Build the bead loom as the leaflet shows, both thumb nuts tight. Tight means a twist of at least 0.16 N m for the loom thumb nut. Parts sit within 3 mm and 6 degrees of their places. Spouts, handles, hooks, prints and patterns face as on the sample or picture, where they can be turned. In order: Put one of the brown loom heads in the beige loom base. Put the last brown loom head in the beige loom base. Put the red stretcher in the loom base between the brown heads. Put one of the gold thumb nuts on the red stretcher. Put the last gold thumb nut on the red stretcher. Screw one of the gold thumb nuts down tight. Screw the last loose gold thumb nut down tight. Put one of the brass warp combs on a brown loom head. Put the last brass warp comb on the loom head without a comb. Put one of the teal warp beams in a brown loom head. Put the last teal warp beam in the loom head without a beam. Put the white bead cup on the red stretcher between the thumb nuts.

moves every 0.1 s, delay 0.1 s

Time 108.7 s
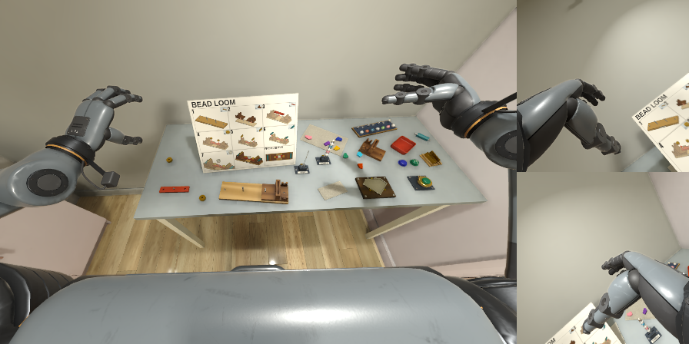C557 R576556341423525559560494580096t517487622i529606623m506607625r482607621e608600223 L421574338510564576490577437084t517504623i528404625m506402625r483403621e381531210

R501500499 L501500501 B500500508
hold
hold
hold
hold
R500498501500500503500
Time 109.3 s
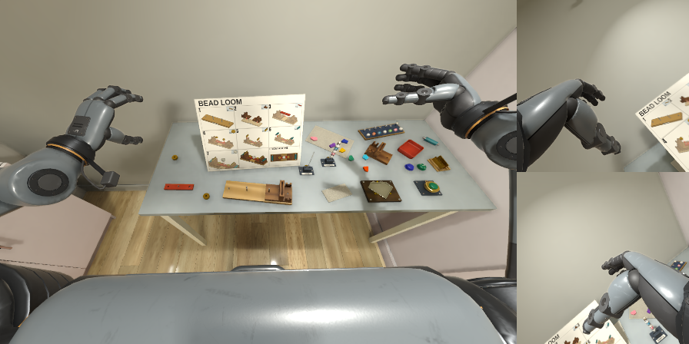C557 R576556341423525559560494580096t517487622i529606623m506607625r482607621e608600223 L422574338511564576489577437084t517504623i528404625m506402625r483403621e380531211

R500494503500499509500e500500503
R501490506500498517500e501500505
R503486509500498525500e501501507
R507483512499498532500e502501509
R512480515499498539500e502501512
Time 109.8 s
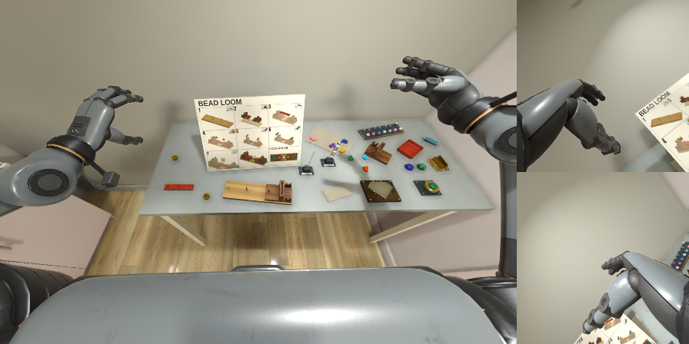C557 R577549345418495556555516582096t517487622i529606623m506607625r482607621e609600226 L422574338511564576489577437084t517504623i528404625m506402625r483403621e381531211

R518479519498497546500e501502514
R527481522496497552500e501501516
R537485527494497558500e501500517 L499500500
R547493531493498563500e501500518
R556505535492499567500e501500519 L500500500
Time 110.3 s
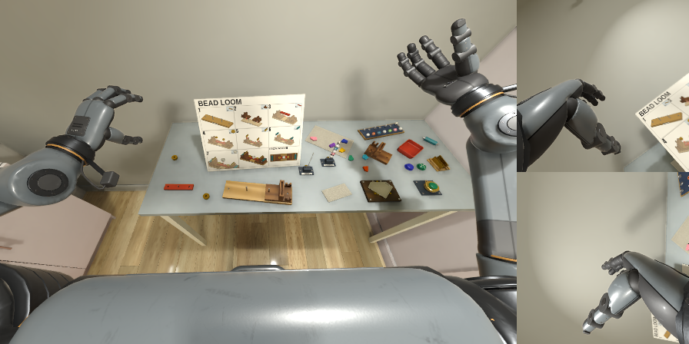C557 R595538358456430556508560580096t517487622i529606623m506607625r482607621e609601235 L421574338511564576489577437084t517504623i528404625m506402625r483403621e381532211

R563519538491499570500e501499519
R567534540490501573500
R568550539490503575500
R566564535491507576500
R561575530491510575500
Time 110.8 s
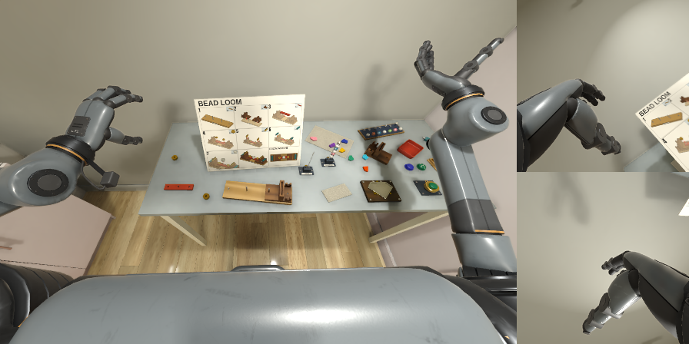C557 R634559380555451567437529572096t517487622i529606623m506607625r482607621e609601247 L421574338511564576489577437084t517504623i528404625m506402625r483403621e381532211

R553581523492514573500
R545583514494519571500e503490520
R535581506495523567500e503489520
R527577498495526562500e503489519
R517571493495527555500e502490518
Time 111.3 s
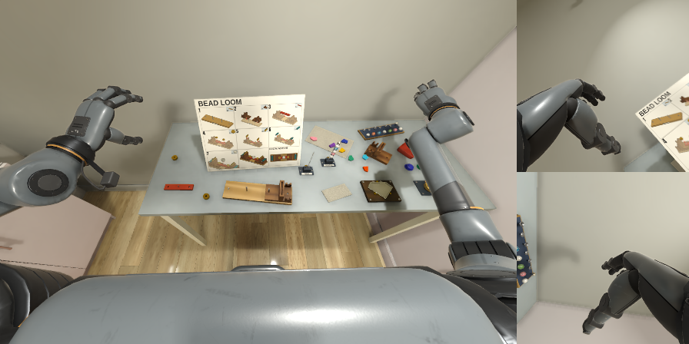C557 R658607385574554540474468591096t517487622i529606623m506607625r482607621e610596258 L421574338511564576489577437084t517504623i528404625m506402625r483403621e381531211

R509562489496528549500e501490516
R503553486496528543500e501491515
R499546485495527538500e500492514
R497537486495525532500e499493513
R496528487496522526500e500493510
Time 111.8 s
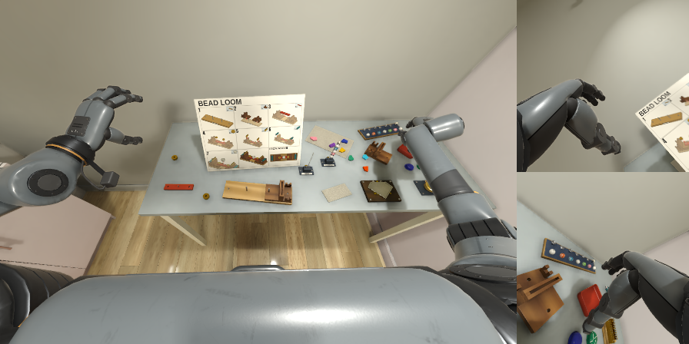C557 R658637377523597508544482588096t517487622i529606623m506607625r482607621e610592267 L421574338511564576489577437084t517504623i528404625m506402625r483403621e381532211

R495521488496518519500e500494507
R496515491497514514500e500496506
R497510494498509509500e500497504
R499504497499505505500
hold
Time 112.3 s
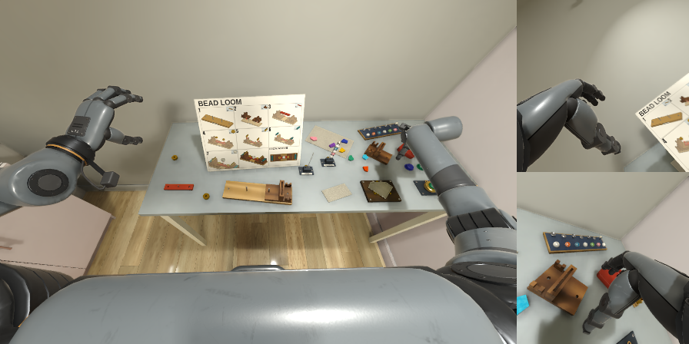C557 R656645373500600500565500576096t517487622i529606623m506607625r482607621e610590269 L421574338511564576489577437084t517504623i528404625m506402625r483403621e381532211

hold
R498511500t500501501i500499501m500498500r500498500
R497522500500499500500t500504501i500496501m500495500r500495500
R497521500i500496501m500495500
R499511501t500507501i499493501m500495500r500495500
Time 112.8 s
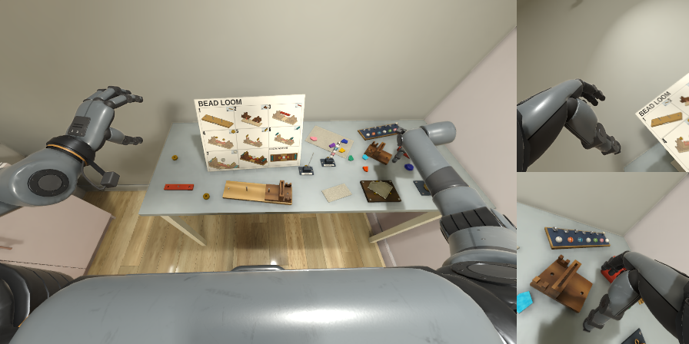C557 R655651373499600500565500576096t517490623i529602624m506603625r482602621e608592270 L421575338511564576489577437084t517504623i528404625m506402625r483403621e381531211

R500505500m500495500r500495500
Rt500505501i500498500m500499500
Rt500513502i500495501m500497500
Rt500503501i500499500m500499500r500499500
R500500500t500507500i500496500m500497500
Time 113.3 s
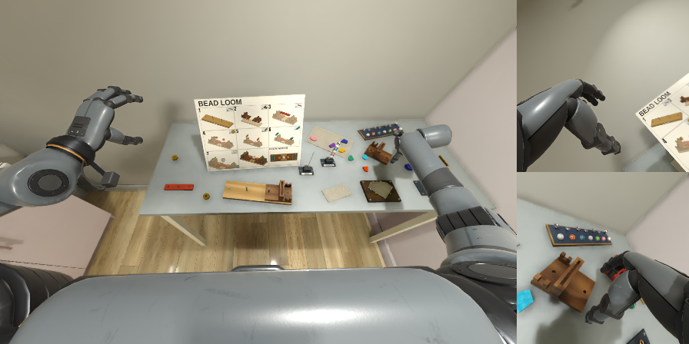C557 R655653373500600500565500576077t517503625i528595626m506598625r483598621e607592271 L421575338511564576489577437084t517504623i528404625m506402625r483403621e381531211

Rt500494499i500502499m500499500
hold
hold
R496501502
R492503505
R488506507
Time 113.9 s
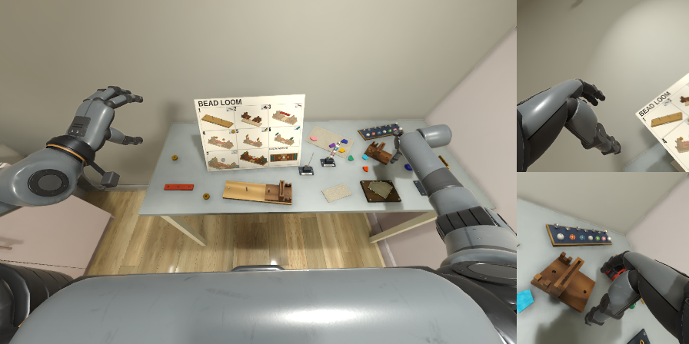C557 R654653374499600500565500576083t517497624i528597625m506597625r483597621e607593271 L421575338511564576489577437084t517504623i528404625m506402625r483403621e380531211

R486509508500499500500
R490514506
R496517503
R499515501
R500510500
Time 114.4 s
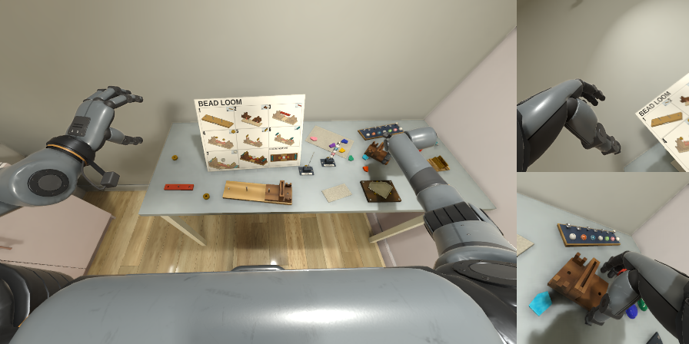C557 R649660376499600500564500576083t517497624i528597625m506597625r483597621e603595275 L421575338511564576489577437084t517504623i528404625m506402625r483403621e381531211

R500505499
hold
hold
R500501500500500500500
hold
hold
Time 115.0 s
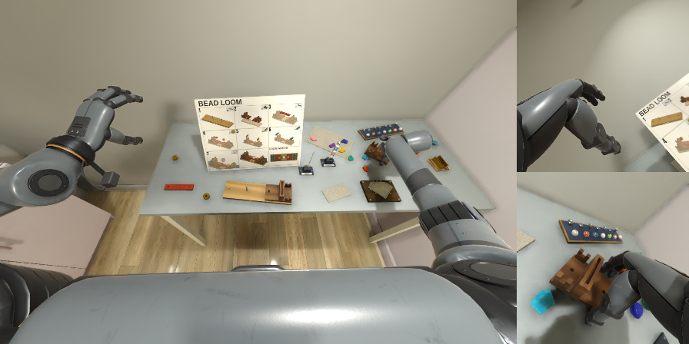C557 R650661377500600501565499576084t517497624i528597625m506597624r483597621e602595275 L421575338511564576489577437084t517504623i528404625m506402625r483403621e381532211

Rt500504499i499494500m500494500r500495500
Rt500510499i499488500m500488500r501489500
Rt500511500i499488500m500487500r501488500
Rt500512500i499490500m500488500r501488500
Ri500496500m500500501r500497500
Rt501526499i499488500m500497500
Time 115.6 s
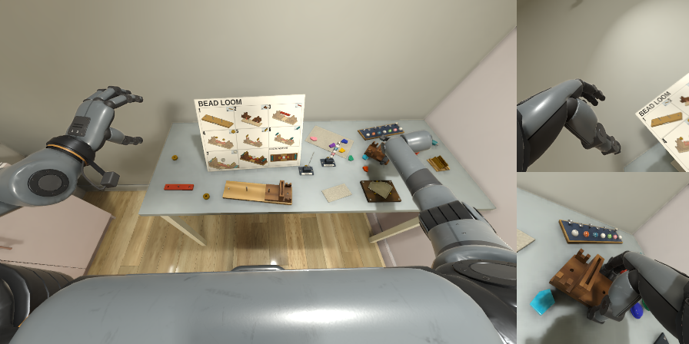C557 R650661377500600501564499576066t517504623i527586625m506587624r484582621e602595275 L421575338511564576489577437084t517504623i528404625m506402625r483403621e381531211

Rt503540494i498480498m500493499
Rt503540493i498478498m500491499
Rt504540492i498475497m500487498r500498500
Rt505539492
hold
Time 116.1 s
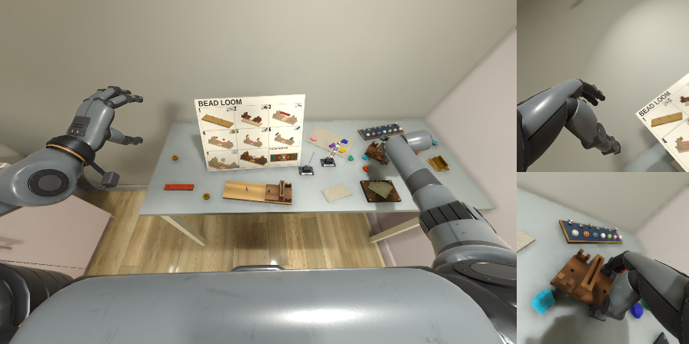C557 R650661377500600501564500576064t515508624i527587625m506589624r484582621e602595275 L421575338511564576489577437084t517504623i528404625m506402625r483403621e381532211

Rt506539492
hold
R500498500
R500492500
R498480499
R495465496500498500500
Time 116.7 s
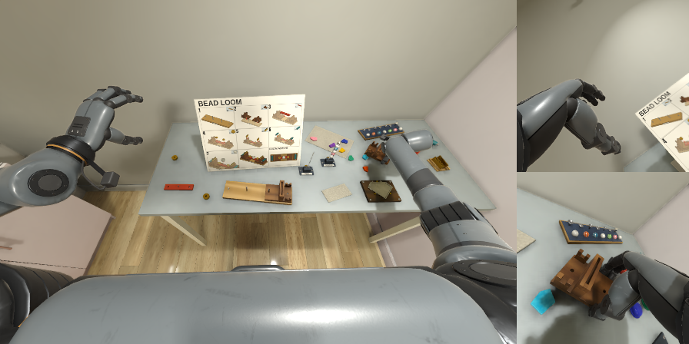C557 R649660376500600500564500576064t516508624i527588625m506589624r484582621e603595274 L421575338511564576489577437084t517504623i528404625m506402625r483403621e380531211

R486456489500497500500
R473456479500497500500e522496462
R461465471500496500500e520498457
R453476466500495501500e514500456
R450487463500495501500
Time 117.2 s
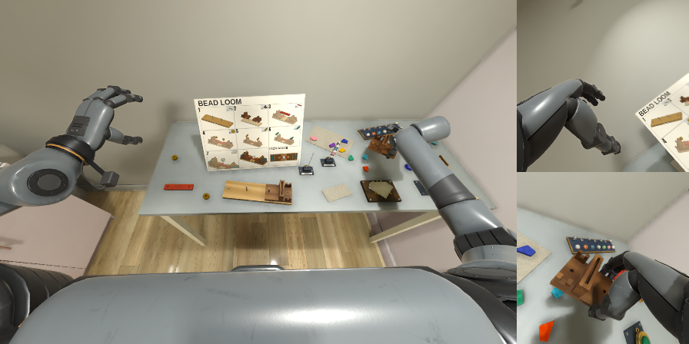C557 R636639366501600501560499580064t516508624i527587625m506589624r484582621e614593253 L421574338511564576489577437084t517504623i528404625m506402625r483403621e381531211

R449494462499495501500
R448498462499495501500
R448500462499494501500t506539492i498474497
R448500463499494501500
R448500464500494501500e497502473
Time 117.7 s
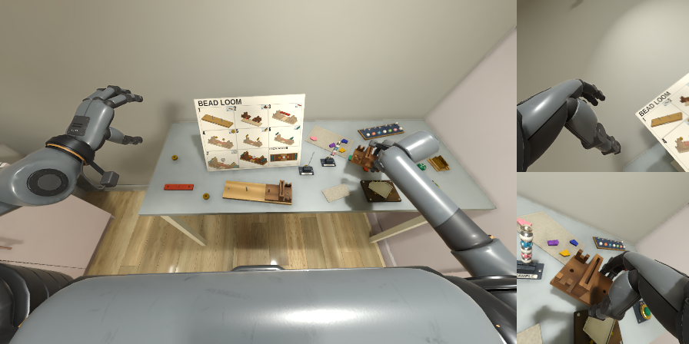C557 R611637348500600500552500585064t516508624i527587625m506589624r484582621e614595237 L421574338511564576489577437084t517504623i528404625m506402625r483403621e381532211

R445500465500493501500e496501477
R444501469499493501500e495504484
R441501474499493500500e493507493
R440500479499493500500e492511502
R437500484499493501500e490515511
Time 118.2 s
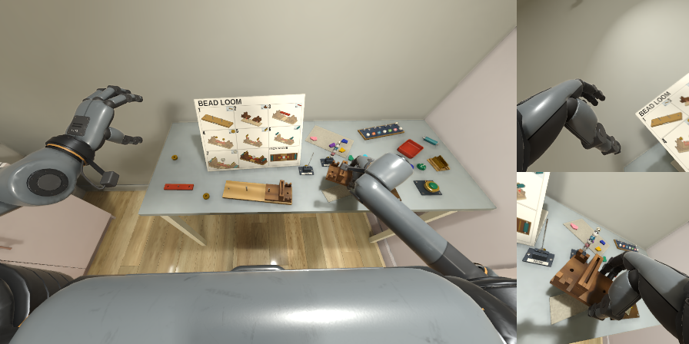C557 R578637329500600500541500591064t517508624i527587625m506588624r484582621e610599227 L421574338511564576489577437084t517504623i528404625m506402625r483403621e381532211

R436500489500493501500e486519520
R437499494500494501500e482521528
R437500499499494501500
R436500503499493501500
R436500505500493501500
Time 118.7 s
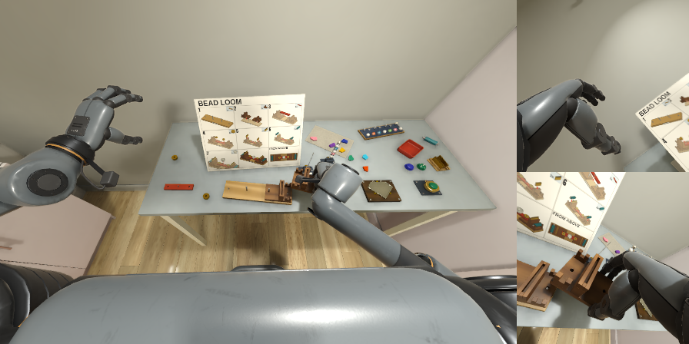C557 R547637325500600500531500595064t517508624i527588625m506588624r484582621e602608239 L421574338511564576489577437084t517504623i528404625m506402625r483403621e381532211

R437499505500494500500
R436499505500495500500e459515538
R437500506500495501500e458510536
R438502506500495501500e457507531
R441505505500495501500e457505526
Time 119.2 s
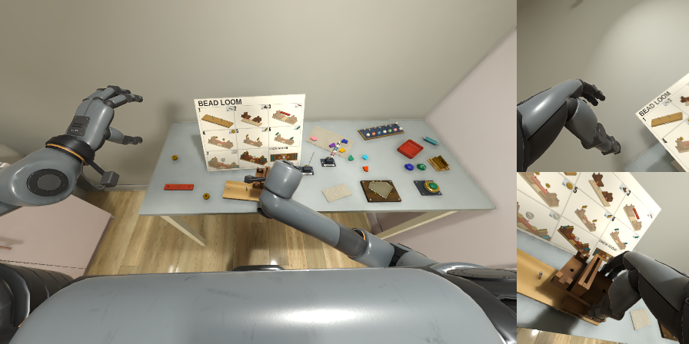C557 R509637328500600500520500598064t517508624i527588625m506588624r484582621e576618263 L421574338511564576489577437084t517504623i528404625m506402625r483403621e381532211

R446508505500496501500e461502520
R457512504e469500513
R471516502500498501500
R484516501
R494511501
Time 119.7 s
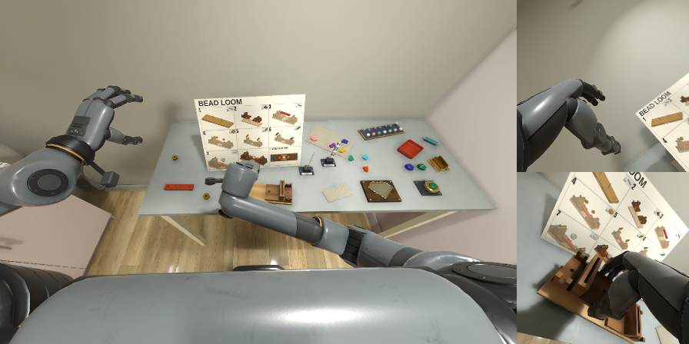C557 R486644330500600499514501599064t517508624i527588625m506588624r484582621e562619269 L421575338511564576489577437084t517504623i528404625m506402625r483403621e381531211

R499506500
hold
hold
hold
hold
hold
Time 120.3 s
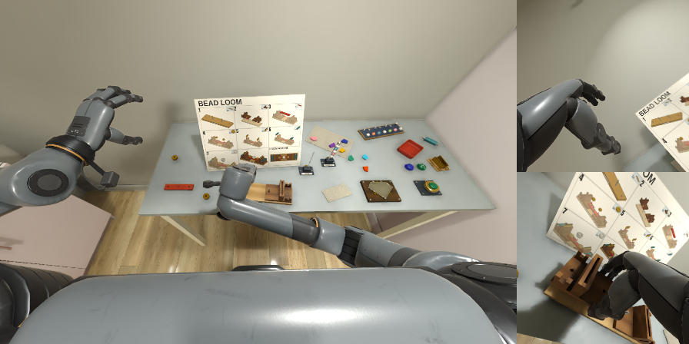C557 R485646331500600499514501599064t517508624i527588625m506588624r484582621e562619269 L421574338511564576489577437084t517504623i528404625m506402625r483403621e381532211

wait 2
R500501500500499501500
R501502500500499502500
R502503501500499503500
R503503501500499503500
R502504501500499503500
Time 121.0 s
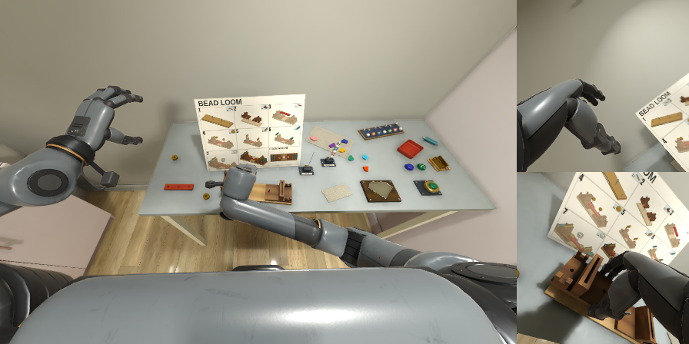C557 R485647331497600499513501599064t517508624i527588625m506588624r484582621e563619268 L421574338511564576489577437084t517504623i528404625m506402625r483403621e381532211

R501504500
R500504500
R500503500
R500503500
R500503500
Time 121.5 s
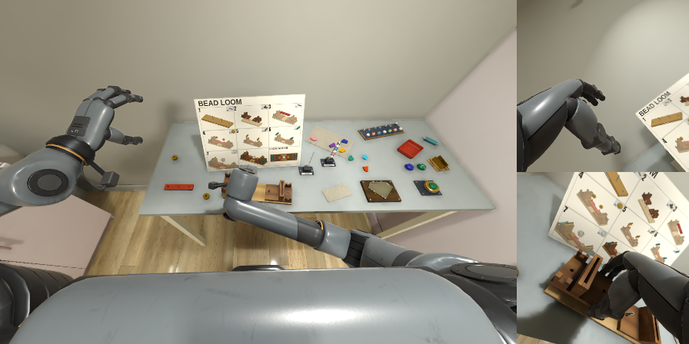C557 R486650331495600499512501599064t517508624i527587625m506588624r484582621e565620267 L421574338511564576489577437084t517504623i528404625m506402625r483403621e381532211

R500504500
R500505500
R500506499
R500507499
R500508500
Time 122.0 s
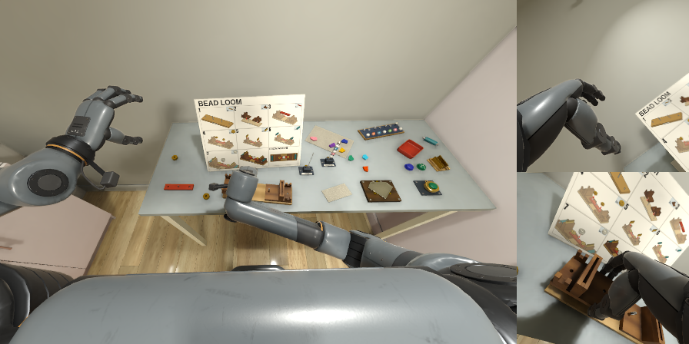C557 R486652331495600499512501599063t517508624i527588625m506588624r484582621e565620266 L421574338511564576489577437084t517504623i528404625m506402625r483403621e381532211

R500508500
R501507500
R501507500
R500508500
R500508500
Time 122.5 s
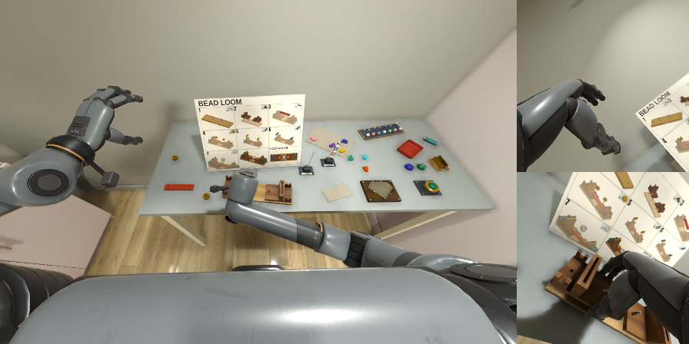C557 R486655331495600499512501599063t518508624i527587625m506588624r484582621e565620266 L421574338511564576489577437084t517504623i528404625m506402625r483403621e381532211

R500507500
R501507500500500500500
R501508500
R500508500
R500508500
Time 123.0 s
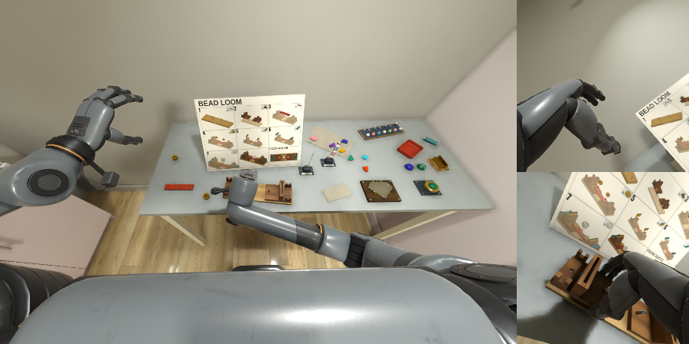C557 R486658331495600500512501599063t517508624i527587625m506588624r484582621e565620265 L421574338511564576489577437084t517504623i528404625m506402625r483403621e381532211

R501508500
hold
hold
R500504500499500500500t502530495i498481498m500491500e502499502
R500500499t501510500i499493500m500497500
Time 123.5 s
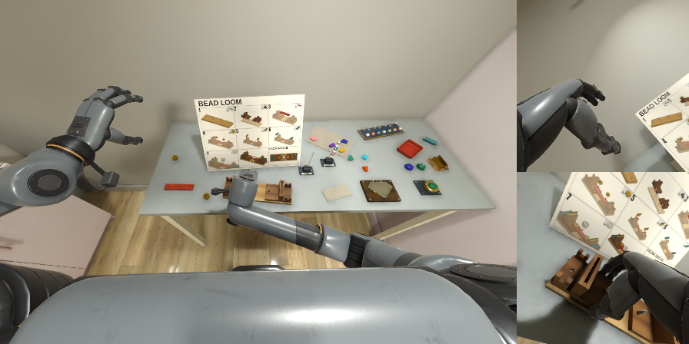C557 R486658332495600500512500599064t517508624i527587625m506588624r484582621e565620265 L421574338511564576489577437084t517504623i528404625m506402625r483403621e381532212

R500500500t500499500i500501500m500501500r500501500
R500500500t500499500i500501500m500501500r500502500
Rt500499500i500502500m500502500r500503500
Rt501499500i500502500m500502500r500503500
Rt501494500i500505500m500505500r499507500
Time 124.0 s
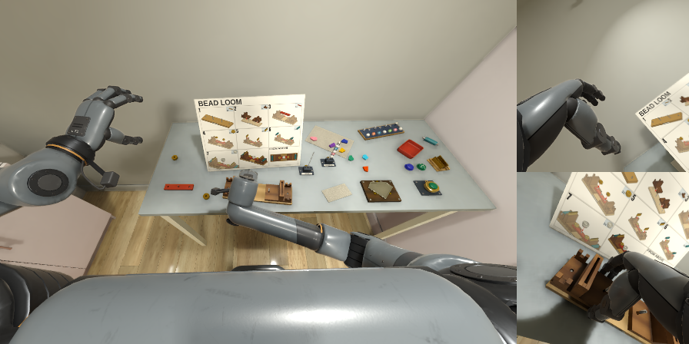C557 R486658331495600500512501599070t517504624i528590625m506591624r484585621e565620266 L421574338511564576489577437084t517504623i528404625m506402625r483403621e381532211

Rt500490499i501509500m500509500r499512500
Rt499493500i501507500m500506501
Ri500502500m500502501
R500500500501500500500
Ri500498500m500499500 Lt500501500i500498500m500506499r500501500
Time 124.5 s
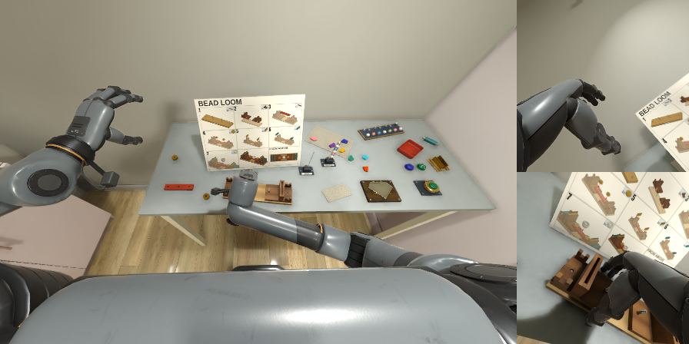C557 R486658331495600500512501599086t517496624i528598625m506598625r483597621e566620265 L421574338511564576489577437084t517504623i528404625m506402625r483403621e381532211

Lt500503500i500496500m500527492r502518498
Lt500506499i501493499m500547472r504543483
Lt500507499i500494499m500543457r504551459
Lt500506499m500523465r502534451
Li500498500r500512465
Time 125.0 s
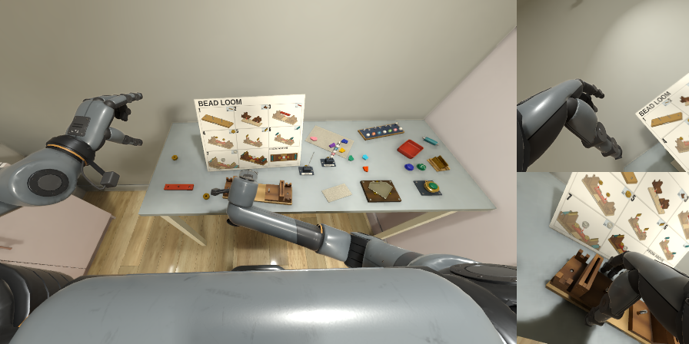C557 R485658331495600500512500599084t517496624i528596625m506597625r483597621e566620265 L421574338511564576489577437070t516511622i529396624m506453589r487455591e381532211

Lm500502493
Lm500501495
Lm500500496
hold
L501501502500500502500
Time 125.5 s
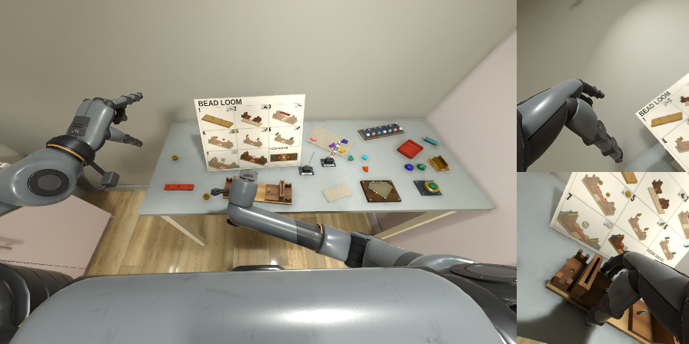C557 R485658331495600500512500599084t517496624i528596625m506597625r483597621e566620265 L421574338511564576489577437071t516513622i529396624m506456575r487460567e381532211

L503501504500501504500
L504502507500501505500e496493513
L505503509500502506500e496490518
L508505511500502507500e495491523
L511506513500502508500e494493528
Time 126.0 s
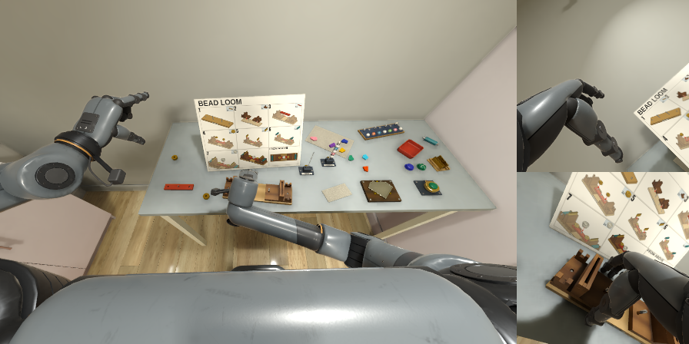C557 R486658331495600501512500599084t517496624i528596625m506597625r483597621e566620265 L423575341507565576481576438071t516513622i529396624m506456575r487460567e379529216

L514508515500503508500e493495531
L517510517501503508500e492499535
L519513518501502507500e492505537
L521515518501501506500e493511538
L522517517500500505500
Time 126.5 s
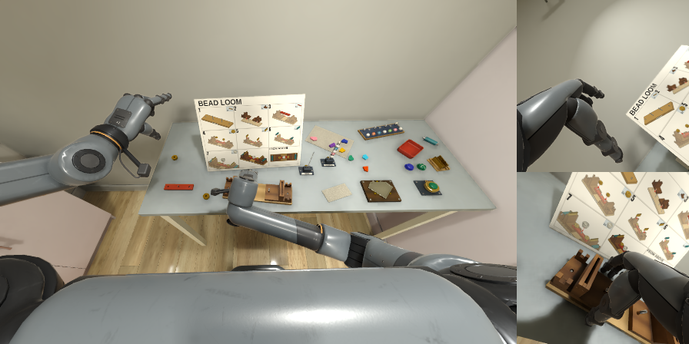C557 R485658331495600501512500599084t517496624i528596625m506597625r483597621e566620265 L433582351501564577467573440071t516513622i529396624m506456575r487460567e375529238

L521518517499499504500e495525536
L520520516498497502500e496533533
L516524514497494501500e497541528
L511525513496492500500e498545522
Re500499500 L504528510494490499500e501549514
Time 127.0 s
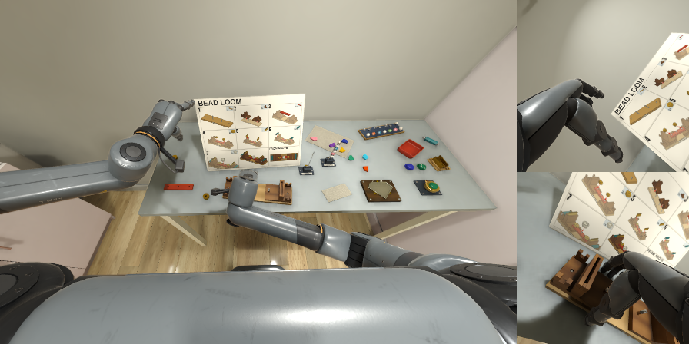C557 R485657331495600500512500599084t517496624i528596625m506597625r483597621e566620265 L443593360493568573470568434071t517513622i529396624m506456575r487460567e373548255

L497531507491488498500e503553506
L490534502489487498500e506555497
L484537498487486498500e508554490
L478540493485486498500e510549484
L474542488483487498500e512546479
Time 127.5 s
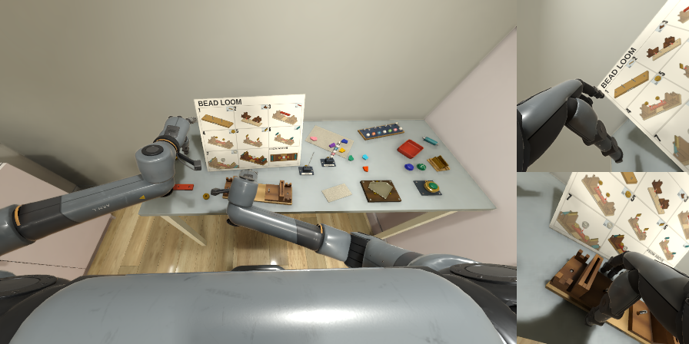C557 R485658331495600500512500599084t517496624i528596625m506597625r483597621e566620265 L436614360481583553491552415071t517513622i529396624m506456575r487460567e376576252

L471543483483487497500e514542475
L471542479483488497500e515537473
L473540476483489497500e516531473
L475538474484490497500e515526474
L478533473486492497500e514521476
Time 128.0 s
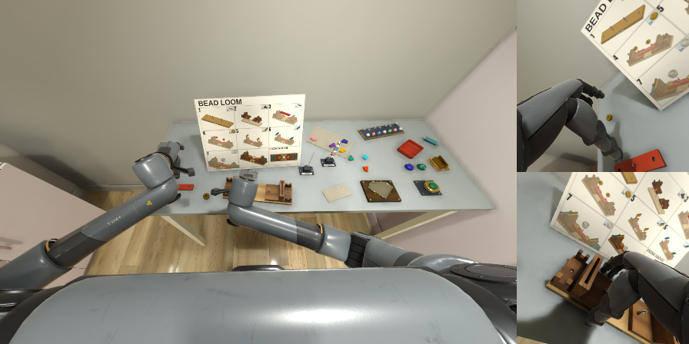C557 R485658331495600500512500599084t517496624i528596625m506597625r483597621e566620265 L420637347479596519514522403071t517513622i529396624m506456575r487460567e384595238

L481527475487494497500e512516479
L485521479490495498500e510511483
L489516484493497499500e508508488
L494510490495498499500e505505493
L498504496
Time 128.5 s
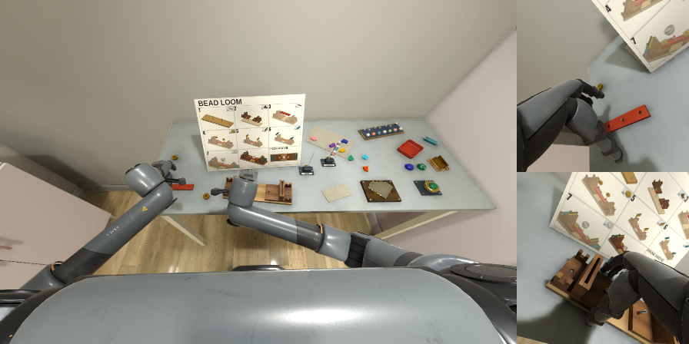C557 R486658331495600500512500599084t517496624i528596625m506597625r483597621e566620265 L413648336483599501522504403071t517513622i529396624m506456575r487460567e389601229

hold
hold
hold
hold
R500495500 L500501500t500494502i499504501
R501489500 L499502501t500488502i499510501
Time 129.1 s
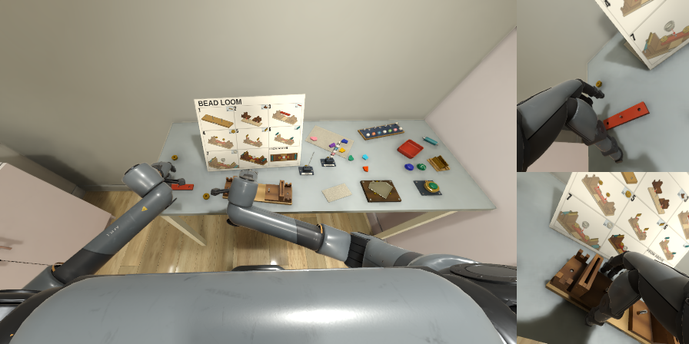C557 R486657331495600500512500599084t517496624i528596625m506597625r483597621e566620265 L412648336483599500522504403069t517512622i529398625m506456575r487460567e389601229

R504479501500499502500 L499503501t500486501i499510500
R511472502501497504500 L500503501t500489499i499509499
R528469507501493510500e536494493 L500504501t500491493i499508493
R545471512500490515500e556488485 L500504501501500501500t500488486i499511487
R555476514500487519500 L501505501t500489486i499511486
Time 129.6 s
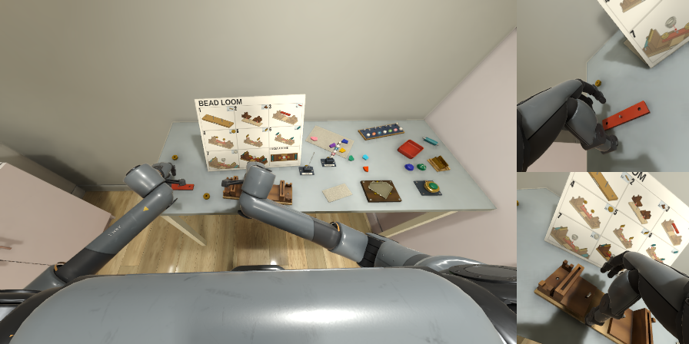C557 R497643334481598500502500600084t517496624i528596625m506597625r483597621e580617262 L412650337482598501522505403038t517491617i527417619m506456575r487460567e390601229

R559481512499485521500 L501505500t500490490i499510490
R558483505498485521500 L500505501t500499500i500502499r500500499
R553483499497486521500 L499505501t500501499i500498499
R547485492496487520500 L498504501t501497499i500502499
R543487486496488518500 L499504500501500500500t501489496i499511495m500500498r500500499
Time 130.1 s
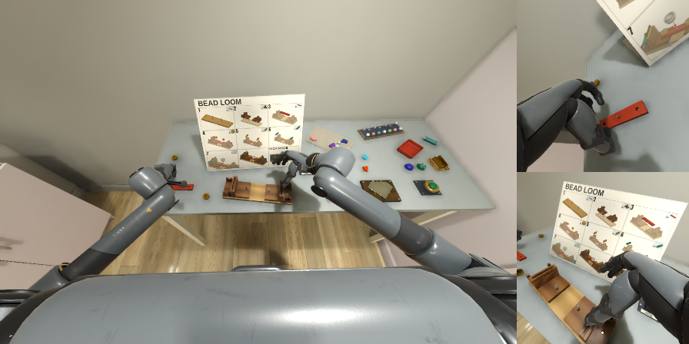C557 R524633335447584487475500597084t517496624i528596625m506597625r483597621e612597246 L411653338482598501522505403027t517484609i527424610m506456575r487460566e390602229

R541489482495489516500e527462477 L500503500t502481495i499519493m500500497r500500497
R540490479494490514500e514477475 L499503500t500499500i500501500m500500501r500500501
R537492476494491513500e507487475 L499502501t499507501i500492503
R530498479495493510500 Lm500500502r500500502
R523504484496495507500
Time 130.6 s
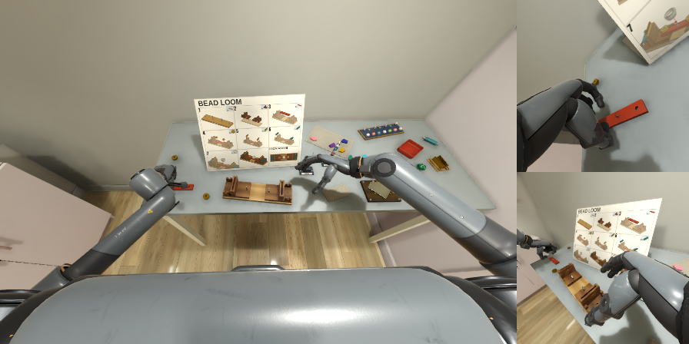C557 R543628324433569472460499592084t517496624i528596625m506597625r483597621e620584236 L411654338482598502522506403019t517478607i526429608m506456575r487460567e390602229

R513507490497496504500
R505506496498498502500
R501504499
hold
hold
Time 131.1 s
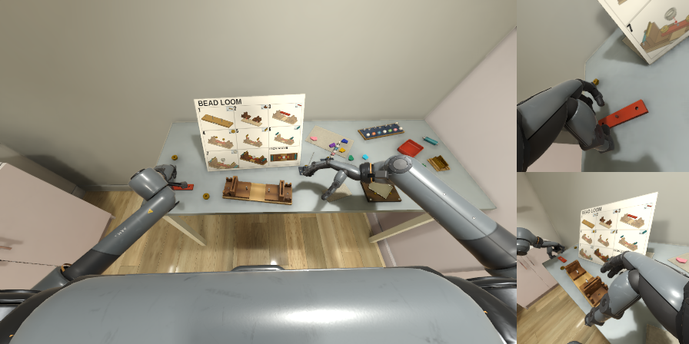C557 R547630321431564467456499590084t517496624i528596625m506597625r483597621e619586231 L411654338482598502522506403023t517481607i526427609m506456575r487460567e390603229

L500500500
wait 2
L502503501
L503507502
L504511502
L504515502
L502517501
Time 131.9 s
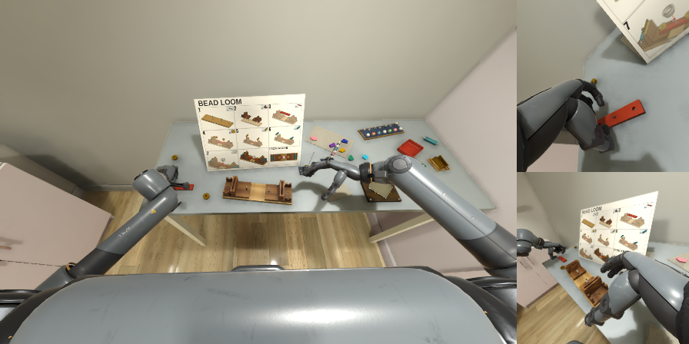C557 R547630321431564467456499590084t517496624i528596625m506597625r483597621e619586231 L413658339482598502522506403023t517481607i526427609m506456575r487460567e392605230

L501515500
L500512500
L500508500500500501500
L500504500
hold
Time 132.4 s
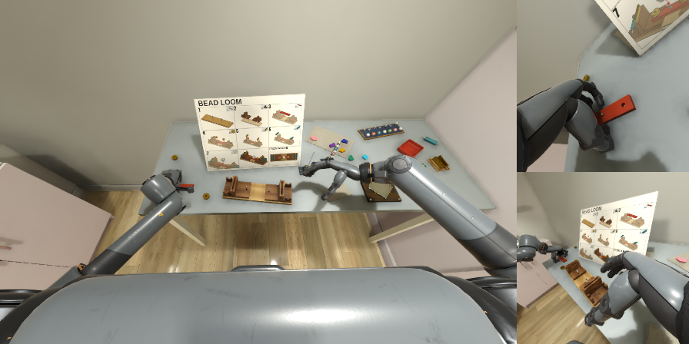C557 R547630321431564467456499590084t517496624i528596625m506597625r483597621e619586232 L413664339481598502522506403023t517481607i526427609m506456575r487460567e394606230

Lt500500501
hold
hold
Lt500495500i499505500
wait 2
Li500504500
